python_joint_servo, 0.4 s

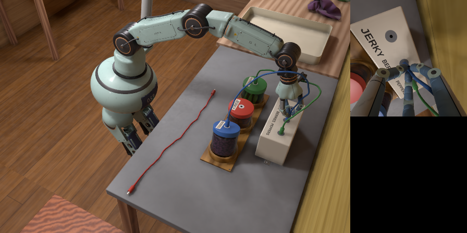R joints 0 48 47 -1 62 51, 715 -7 174, 26 -2 -97, 61 -77 18, 7, tips 0 -11 147, 11 6 147, -10 5 147. Torso joints 277. Base. Camera 775 -1044 1106, -34 61 -71, 88 48 0
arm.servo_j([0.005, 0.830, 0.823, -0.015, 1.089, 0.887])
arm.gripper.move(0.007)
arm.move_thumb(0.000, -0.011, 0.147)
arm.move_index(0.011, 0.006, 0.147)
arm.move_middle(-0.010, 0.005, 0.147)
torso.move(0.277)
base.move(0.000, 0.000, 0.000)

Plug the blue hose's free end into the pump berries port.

arm.servo_j([0.006, 0.833, 0.820, -0.014, 1.090, 0.886])
arm.gripper.move(0.021)
arm.move_thumb(0.000, 0.016, 0.130)
arm.move_index(-0.020, -0.012, 0.121)
arm.move_middle(0.021, -0.013, 0.120)
